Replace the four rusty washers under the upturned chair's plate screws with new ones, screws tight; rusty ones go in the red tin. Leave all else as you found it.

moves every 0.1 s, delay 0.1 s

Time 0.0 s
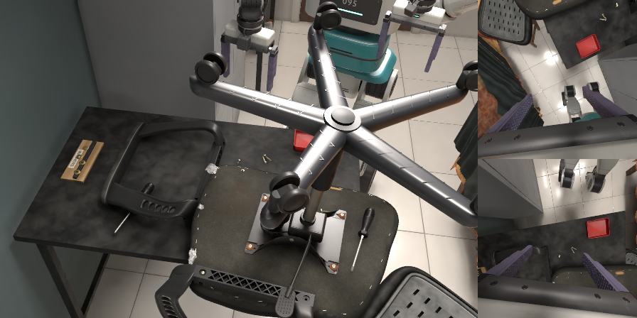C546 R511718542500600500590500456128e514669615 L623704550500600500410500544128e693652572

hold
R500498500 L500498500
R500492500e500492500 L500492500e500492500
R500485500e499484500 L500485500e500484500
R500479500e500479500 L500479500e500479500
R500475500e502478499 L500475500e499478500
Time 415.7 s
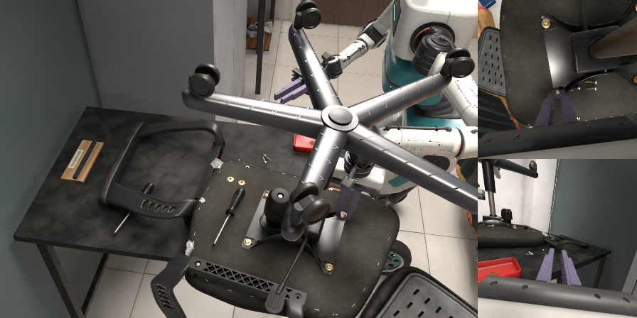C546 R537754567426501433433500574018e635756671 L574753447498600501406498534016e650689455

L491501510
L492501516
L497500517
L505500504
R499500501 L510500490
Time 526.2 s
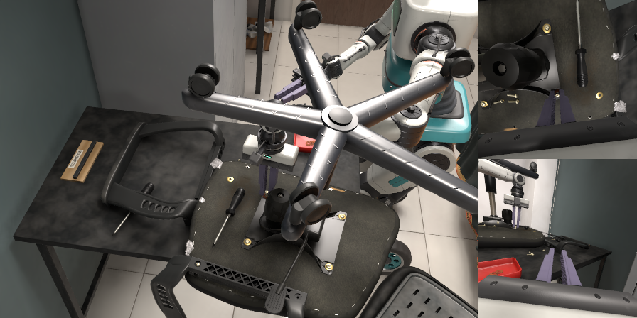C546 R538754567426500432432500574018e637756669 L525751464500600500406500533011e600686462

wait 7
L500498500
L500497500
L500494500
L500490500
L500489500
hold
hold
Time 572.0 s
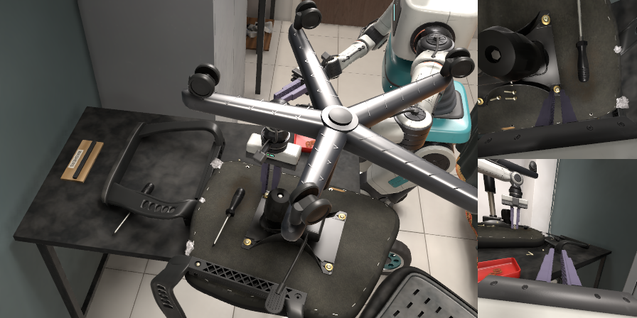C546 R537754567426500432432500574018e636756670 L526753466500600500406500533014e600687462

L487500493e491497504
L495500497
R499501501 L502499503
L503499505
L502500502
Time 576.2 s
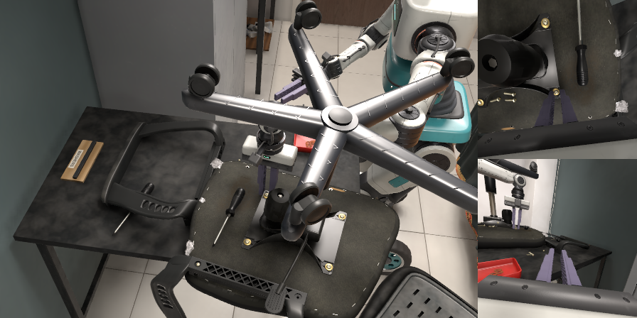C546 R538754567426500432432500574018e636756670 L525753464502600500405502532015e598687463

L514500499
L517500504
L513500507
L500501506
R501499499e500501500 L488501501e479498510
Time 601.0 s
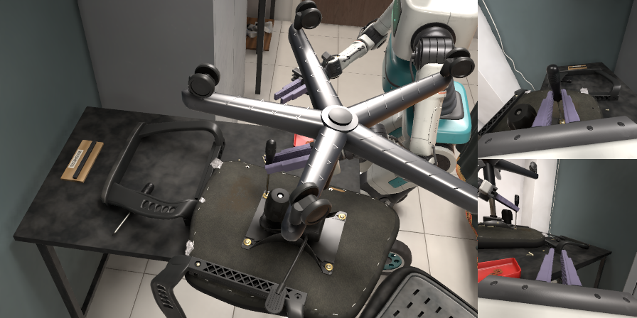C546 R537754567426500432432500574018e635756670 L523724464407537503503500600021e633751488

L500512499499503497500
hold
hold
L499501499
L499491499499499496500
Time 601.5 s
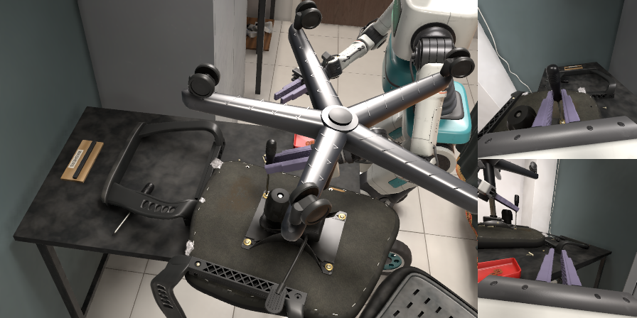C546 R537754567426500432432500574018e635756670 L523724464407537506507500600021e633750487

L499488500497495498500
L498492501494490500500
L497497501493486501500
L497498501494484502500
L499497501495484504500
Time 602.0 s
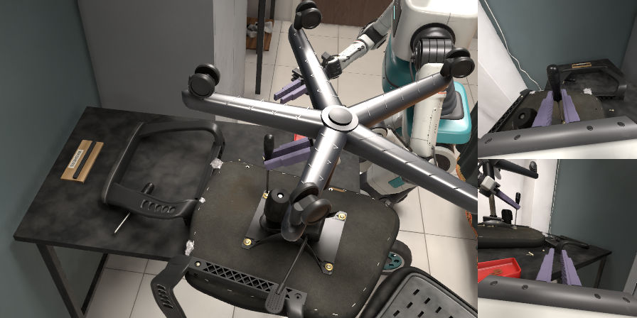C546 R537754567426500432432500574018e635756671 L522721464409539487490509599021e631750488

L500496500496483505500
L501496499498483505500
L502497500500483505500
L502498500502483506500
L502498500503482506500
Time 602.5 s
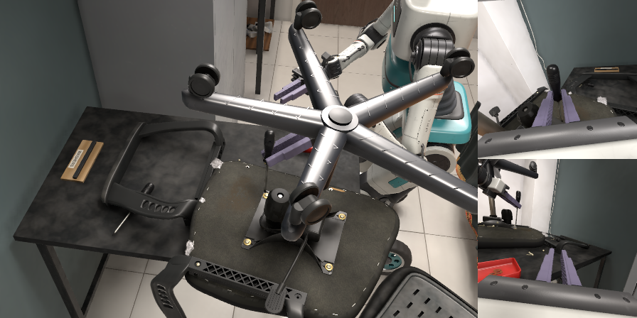C546 R537754567426500432432500574018e635756670 L522719464414531460461511591021e628756498

L503499500503482504500
L503499501503482503500
L503500501504483503500
L503502502504483502500
L503503502504482500500
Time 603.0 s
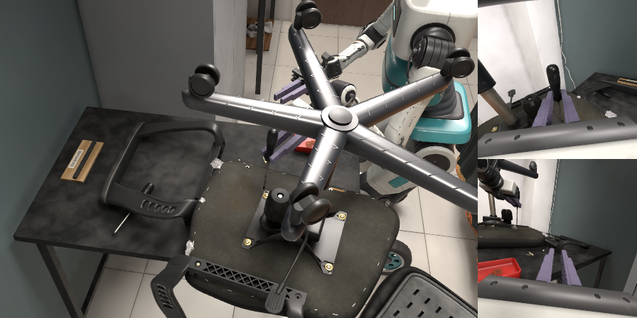C546 R537754567426500432432500574018e635756670 L524719465431528433430500572021e614759518

L503504502504482499500
L504505501504482498500
L505506501503483497500
L504504501502486497500
L503503501502490498500
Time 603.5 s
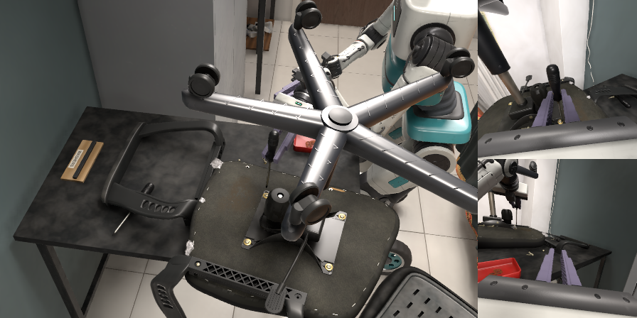C546 R537754567426500432432500574018e635756670 L525721466458535416411498545021e600755529

L502502501501495499500
hold
hold
L499501494501500499500
L498502490502500498500
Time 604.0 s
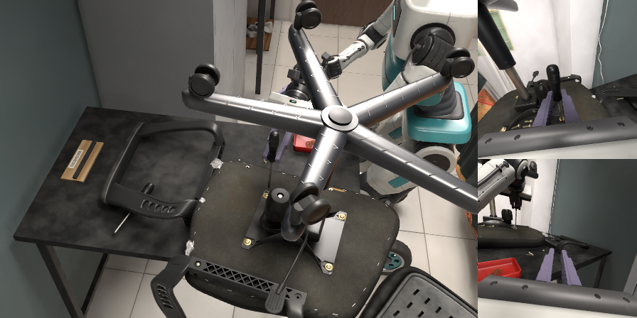C546 R537754567426500432432500574018e635756670 L526722466464536414408499539021e599754530

L497502491
L498502494
L498502496
L498503496
L498503496
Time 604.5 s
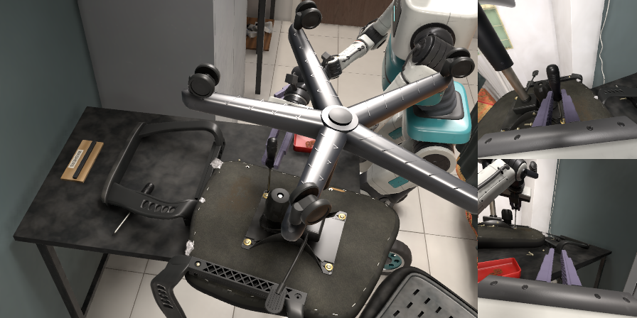C546 R537754567426500432432500574018e635756670 L525723462465539415408500538021e597754528

L498503496
L500503498
L501504500
L501504501
hold
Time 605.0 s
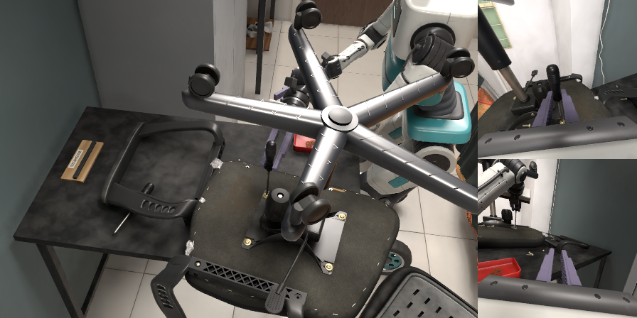C546 R537754567426500432432500574018e635756670 L524724461464538415408499539021e598754528

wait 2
L500506499501500498500
L500510499502500498500
L499512499502504498500
L499512500502511498500
L498512499502516497500
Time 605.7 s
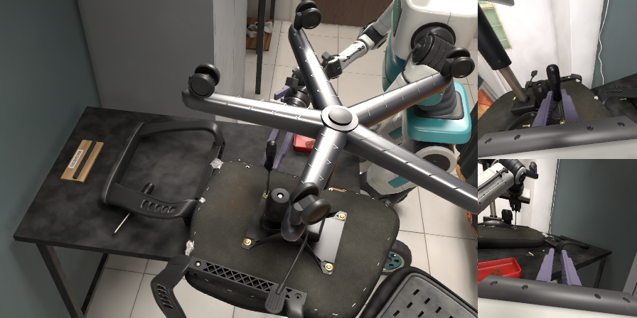C546 R537754567426500432432500574018e635756670 L524724461460538417410499543021e601755527

L498512500502517497500
L498512500502516497500
L498512500501517497500
L498512500501517497500
L499512500501517496500
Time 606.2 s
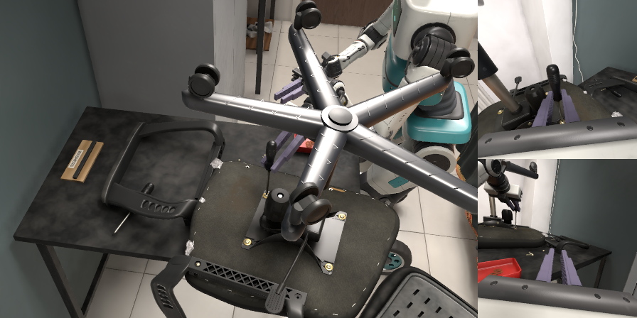C546 R537754567426500432432500574018e635756670 L524724462435538434429498570021e612759519

L499512500501515496500
L499512500501512496500
L499513500500510496500
L499513500500509496500
L499512500501507496500
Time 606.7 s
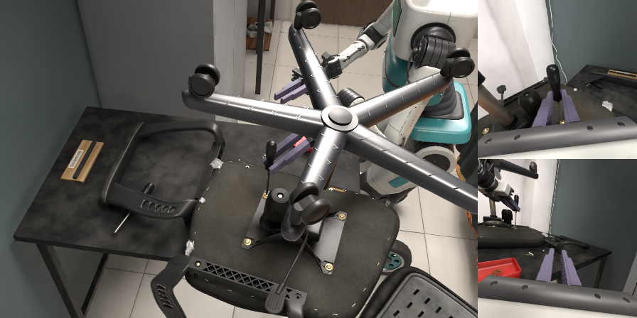C546 R537754567426500432432500574018e635756670 L524724462421537451447499585021e619759512

L499512499501504496500
hold
hold
hold
L499513500501503496500
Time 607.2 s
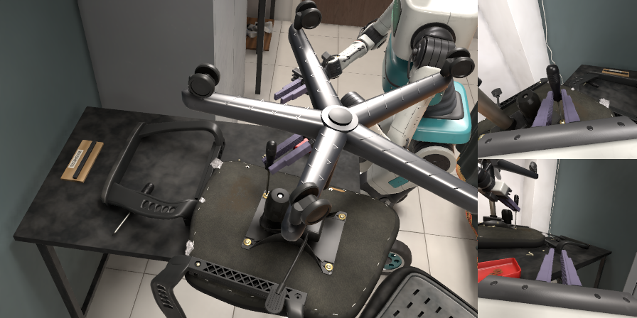C546 R537754567426500432432500574018e635756670 L523724462419537455451499587021e619759511

L499513500501506496500
L499513500501507496500
L499514500501506496500
L499514500500504496500
hold
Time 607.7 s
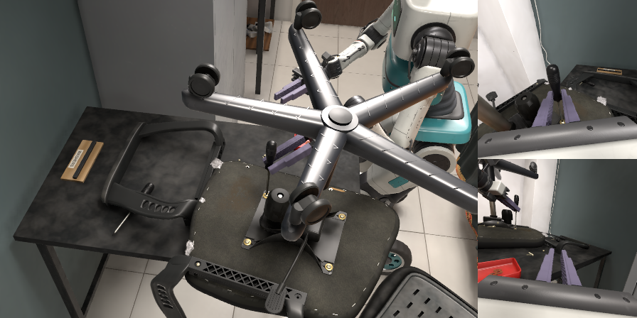C546 R537754567426500432432500574018e635756670 L523724462416537461458499591021e621759509

hold
L499514499501502496500
L499513499501504496500
L499513499501506496500
L499512499501507496500
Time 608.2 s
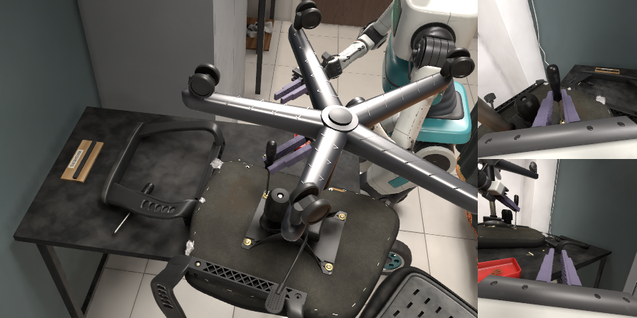C546 R537754567426500432432500574018e635756670 L523724462414537465462499592021e623758507

L499512500501506496500
L499512500500504496500
L499512500500503496500
hold
hold
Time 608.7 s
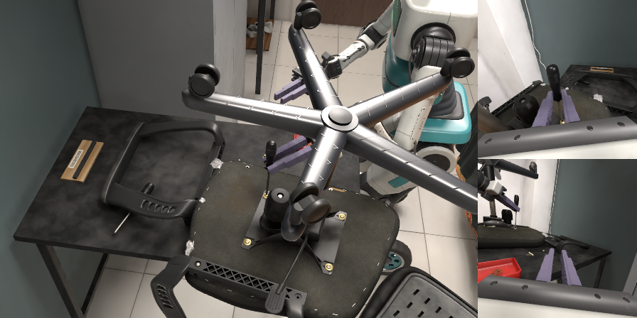C546 R537754567426500432432500574018e635756670 L523724463413537469466499594021e624758505

hold
L500512500501504496500
L500513500501506496500
R500501499 L500513500500507496500
L499512500500507496500
hold
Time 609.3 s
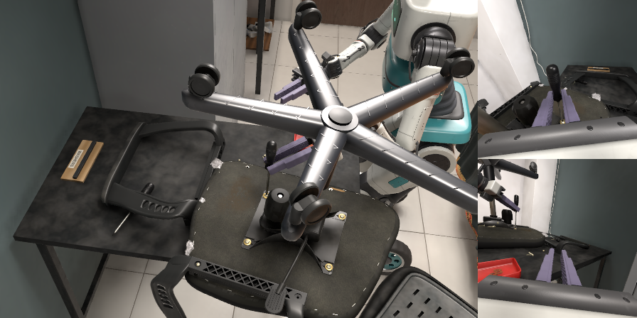C546 R538754567426500432432500574018e635756670 L523724463411537474472499596021e625757503

hold
L500512500500502496500
hold
hold
L500513500500504496500
L499513500500507496500
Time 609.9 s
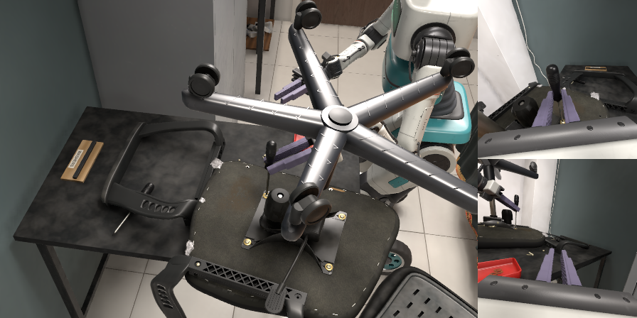C546 R538754567426500432432500574018e635756670 L523724463410537476474499597021e626757502

L499513500501508496500
L499513500500507496500
L500513500500505496500
hold
hold
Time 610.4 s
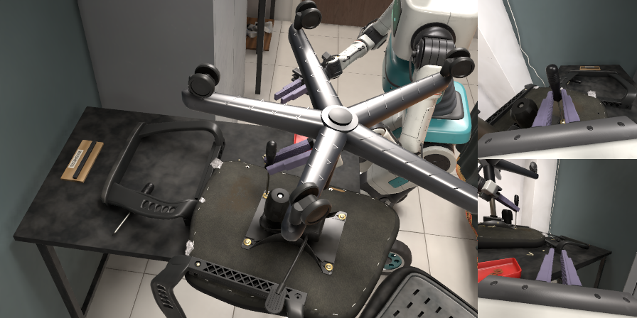C546 R538754567426500432432500574018e635756670 L523724463408537484482499598021e627756499

hold
L499513500500505496500
L499512501500507496500
L499512500500508496500
L499512501500508496500
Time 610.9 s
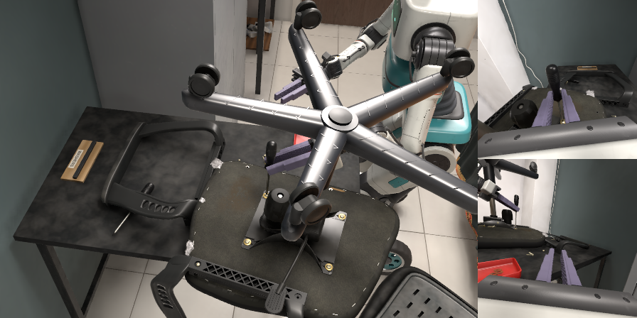C546 R538754567426500432432500574018e635756670 L523724463408537489488499599021e627755497

hold
hold
L500512500500503496500
L500513500500505496500
L500513501500507496500
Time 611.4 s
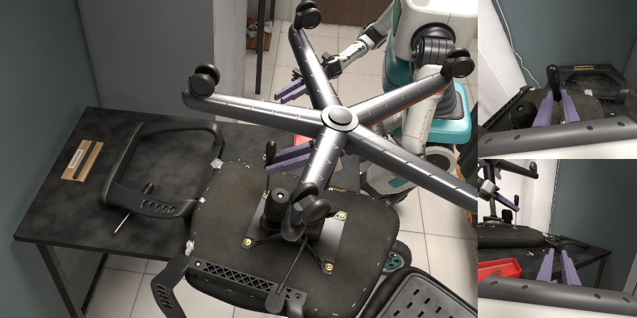C546 R538754567426500432432500574018e635756670 L523724463407537492491499600021e628755496

L500513501500508496500
L500513501500508496500
hold
hold
hold
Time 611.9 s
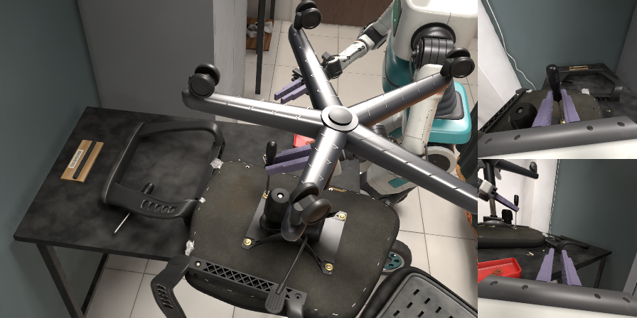C546 R538754567426500432432500574018e635756670 L523724463407537499499499600021e628754494

L499513501499504495500
L499513501499507495500
L500513501500507496500
hold
hold
hold
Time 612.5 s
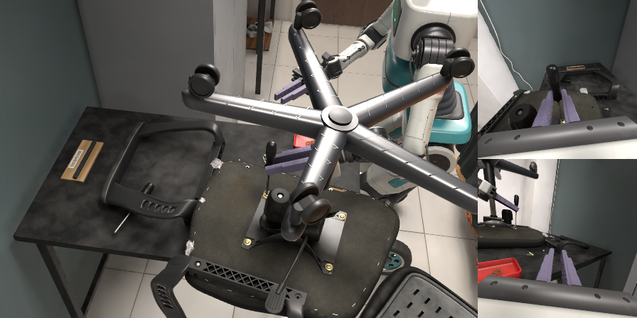C546 R538754567426500432432500574018e635756670 L523724463407537503503500600021e628753493

L500501500
L500490501500502496500
L499485503500497498500
L499488505500490500500
L499495505500486500500
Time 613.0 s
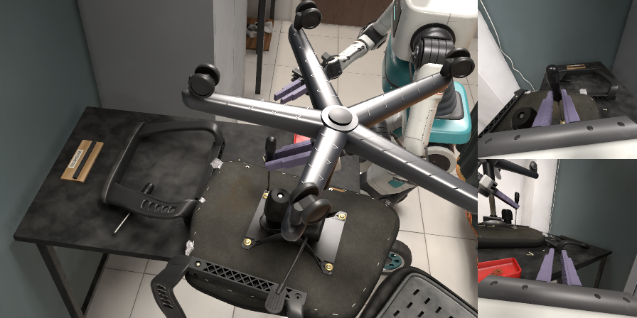C546 R537754567426500432432500574018e635756670 L523720464408540498497499600021e626751490

L500497503499484499500
L502498501498484499500
L503499500498484499500
L504500500499484499500
L504500500499484500500
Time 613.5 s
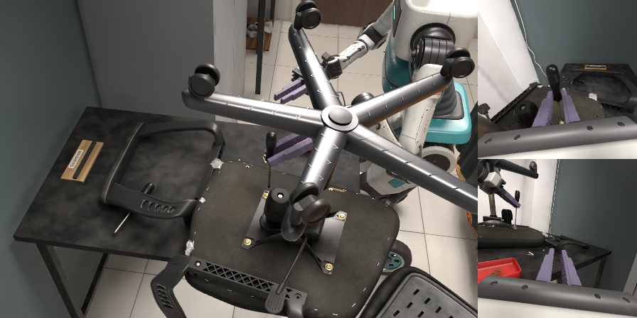C546 R537754567426500432432500574018e635756670 L524719465414541469467502594021e623753495

L504501500499483501500
L505501500499483501500
L505503500500483501500
L505504500500484502500
L504505500500487502500
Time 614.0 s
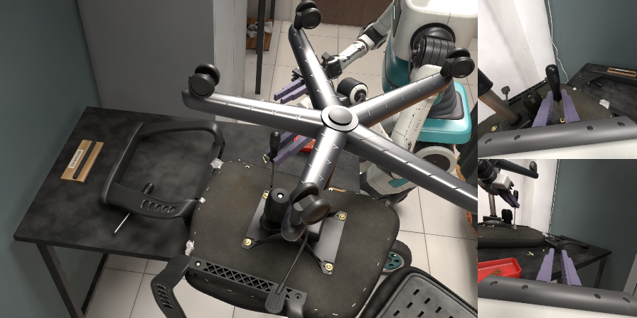C546 R537754567426500432432500574018e635756670 L526720465426540445441502581021e619755500

L502505500500491502500
L501504500500495501500
hold
hold
hold
L497500498500500498500
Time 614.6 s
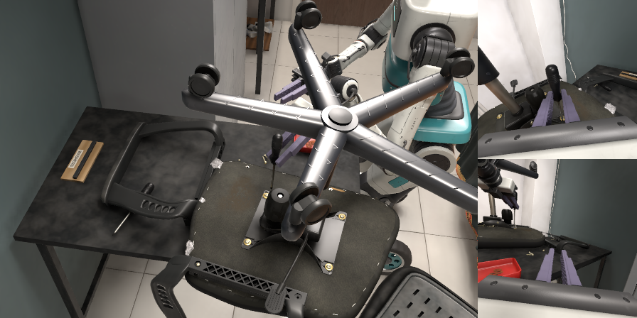C546 R537754567426500432432500574018e635756670 L527722465432538437432500573021e617757505

L494501496500500497500
L494502496
L495502496500500499500
L496502496
L497503497
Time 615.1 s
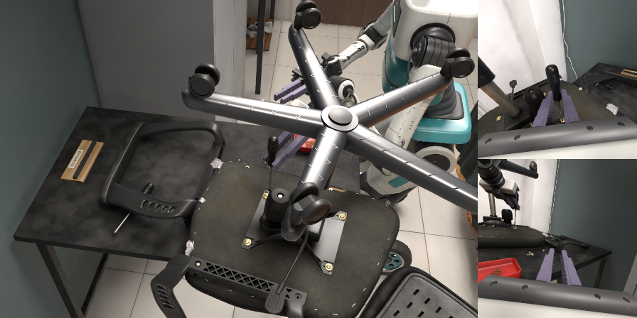C546 R537754567426500432432500574018e635756670 L524723463434540437432503573021e614755504

L497503497
L497503497
L499503499
L501503501
L501503501
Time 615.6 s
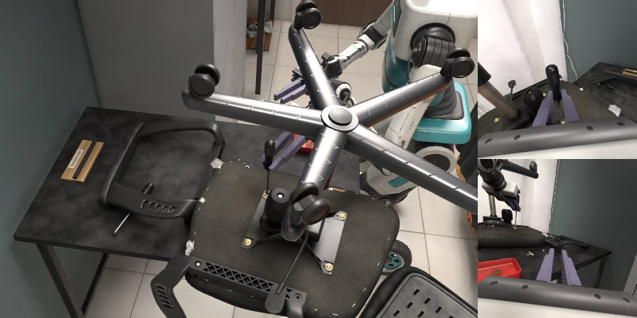C546 R537754567426500432432500574018e635756670 L523724462433540437432502573021e615756504

hold
hold
L500505500
L500510500501500498500
L499512500502501497500
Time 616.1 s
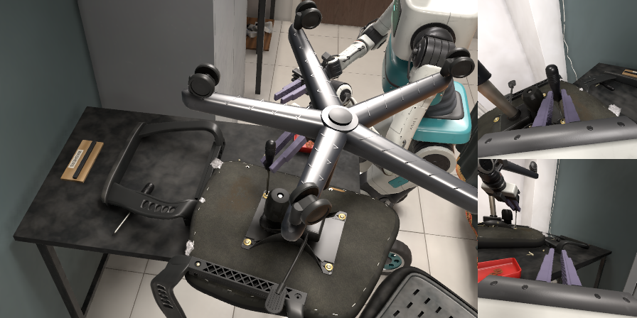C546 R537754567426500432432500574018e635756670 L524724462433539437432502573021e616756504

L499512500502504497500
L499512500502507497500
L499511500502508497500
L498512500502508496500
L498512500501508496500
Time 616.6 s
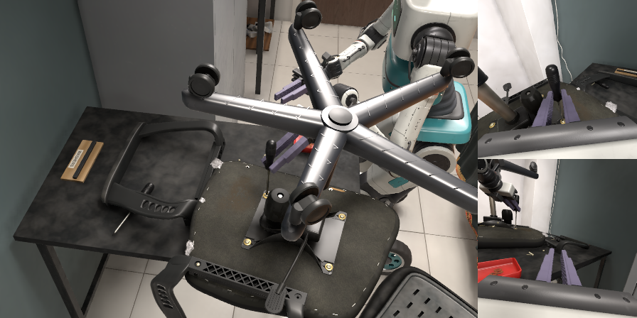C546 R538754567426500432432500574018e635756670 L523724462427539443439502579021e620756503

L499512500501507497500
hold
hold
hold
L499512500501503496500
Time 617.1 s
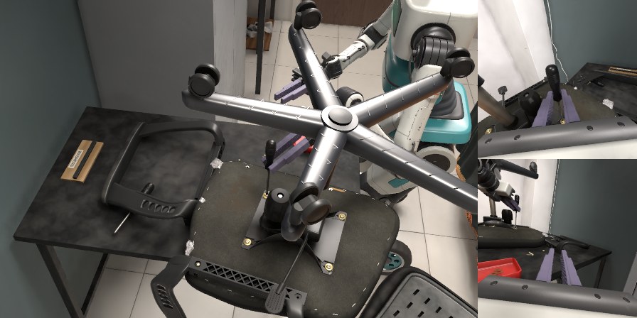C546 R538754567426500432432500574018e635756670 L523724463424539448444502583021e622756501

L499512500501507496500
L499512500502508496500
hold
hold
hold
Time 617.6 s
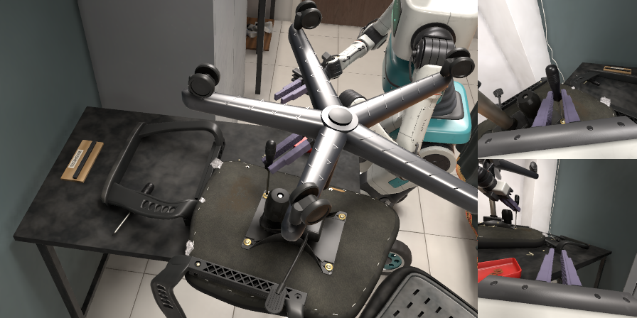C546 R538754567426500432432500574018e635756670 L523724463421539453450502587021e624756499

L499512500501504497500
L499512500501508496500
L499512500501508496500
hold
hold
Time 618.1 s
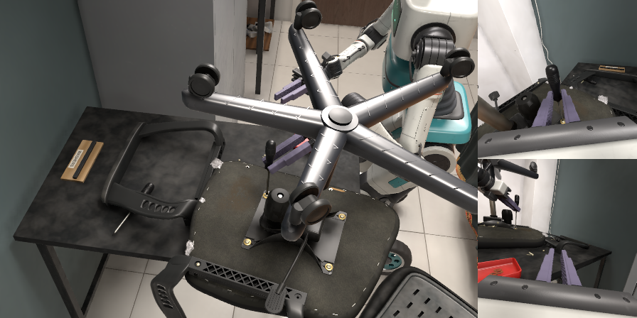C546 R538754567426500432432500574018e635756670 L523724463418539458456502590021e627755498

L499512500501503496500
L499513500501506496500
L499513501501509496500
L499513500501508496500
hold
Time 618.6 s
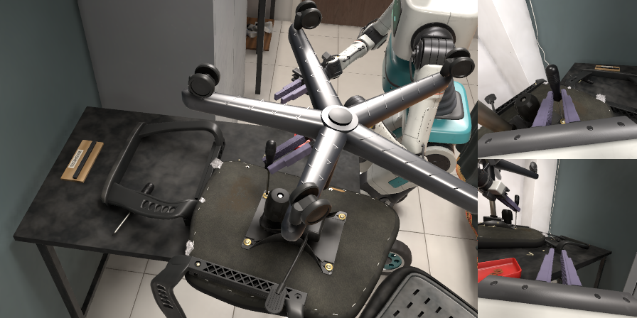C546 R538754567426500432432500574018e635756670 L523724463415539464462502592021e629755496

hold
hold
L499513501500505496500
L499513501500508496500
L499513500501509496500
hold
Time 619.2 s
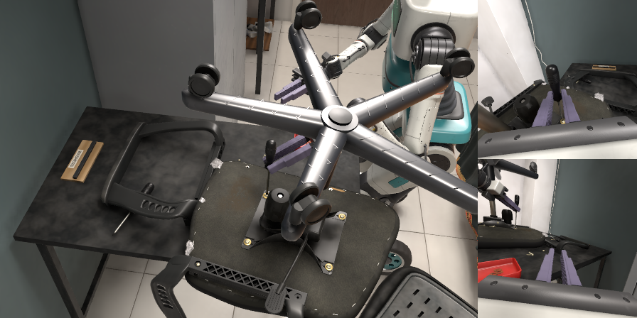C546 R538754567426500432432500574018e635756670 L523724463413538468466502594021e631754495

hold
hold
L499512501500505496500
L499512501500509496500
L499512501501509496500
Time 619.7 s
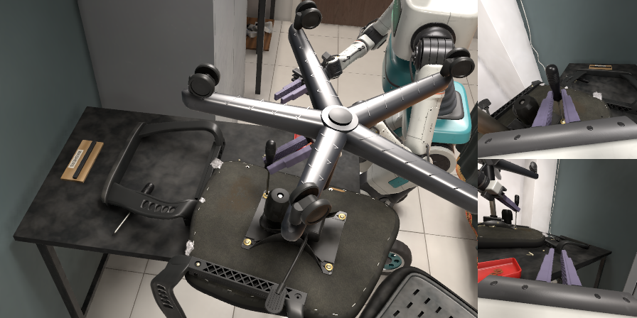C546 R538754567426500432432500574018e635756670 L523724463412539472470502595021e632754493

L499512500501506496500
hold
hold
L499512501500504496500
L499512501500507496500
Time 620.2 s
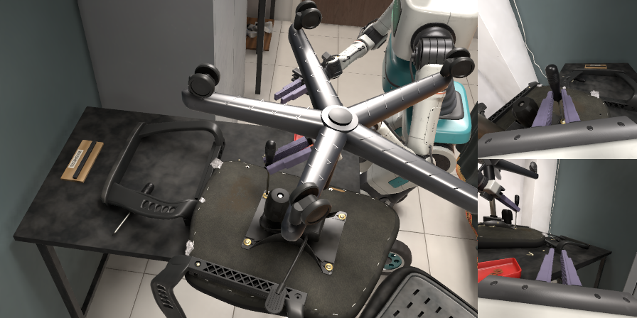C546 R538754567426500432432500574018e635756670 L523724463411539476475502597021e633753492

L499512501500510496500
hold
hold
hold
L500512500500505496500
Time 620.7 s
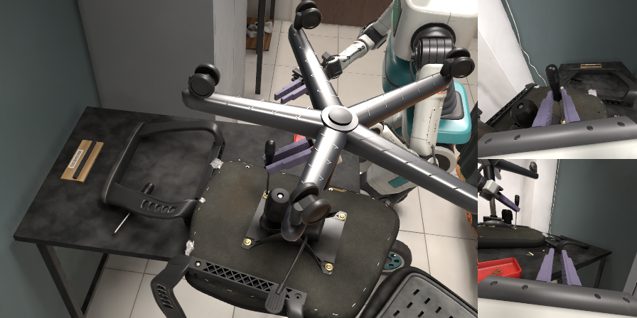C546 R538754567426500432432500574018e635756670 L523724463410539482481503598021e634752491

L500512500500509496500
L500512500501510496500
hold
L499512501
L499512501
